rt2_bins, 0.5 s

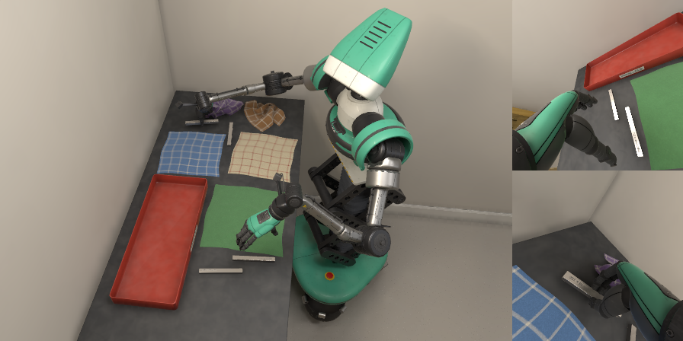R 554 -452 881, 1 0 -100, -13 -99 0, 10, tips 15 33 124, 23 59 125, 6 58 125, -10 43 56, -22 42 51. L 497 329 1034, 0 0 -100, -100 0 0, 96, tips 15 12 123, 21 -106 124, 4 -106 125, -13 -107 122, -28 -104 102. Base. Camera 707 1112 2229, -17 -65 -74, -97 26 0

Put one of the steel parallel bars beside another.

0 124 133 135 128 128 136 255 128 128 128 128 128 128 128 128 128 128 128 128 128 128 128 128 128 128 128 128 128 0 128 128 128 128 128 128 128 128 128 128 128 128 128 128 128 128 128 128
